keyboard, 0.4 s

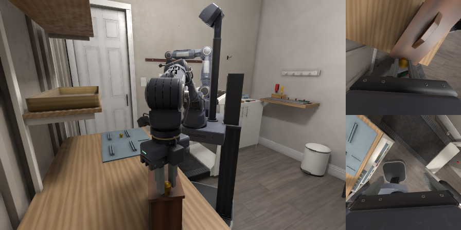R -32 76 1435, 0 100 0, 37 0 93, 110. L -16 265 336, 0 100 0, 77 0 64, 25. Base. Camera 471, 0 25 97, 100 0 0

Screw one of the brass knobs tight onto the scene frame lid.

L> e25 z15
